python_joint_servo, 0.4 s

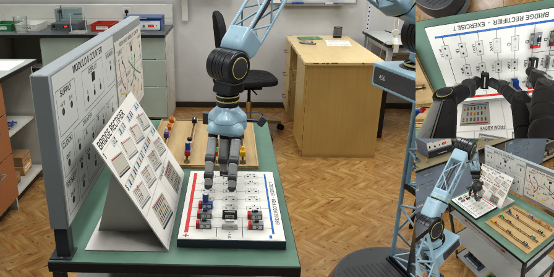R joints -2 50 18 91 -22 44 -33, 771 181 101, -1 -2 -100, 44 90 -2, 10, tips 0 -18 174, 30 95 176, 0 16 176, -30 95 176. Torso joints 620. Camera 1096 1321 630, -22 -91 -35, -97 23 -1
arm.servo_j([-0.041, 0.872, 0.316, 1.582, -0.377, 0.759, -0.581])
arm.gripper.move(0.010)
arm.move_thumb(0.000, -0.018, 0.174)
arm.move_index(0.030, 0.095, 0.176)
arm.move_middle(0.000, 0.016, 0.176)
arm.move_ring(-0.030, 0.095, 0.176)
torso.move(0.620)

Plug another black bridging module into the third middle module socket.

arm.servo_j([-0.134, 0.960, 0.346, 1.457, -0.420, 0.803, -0.650])
arm.gripper.move(0.000)
arm.move_thumb(0.000, 0.016, 0.155)
arm.move_middle(0.000, -0.033, 0.143)
arm.move_ring(-0.030, 0.096, 0.176)
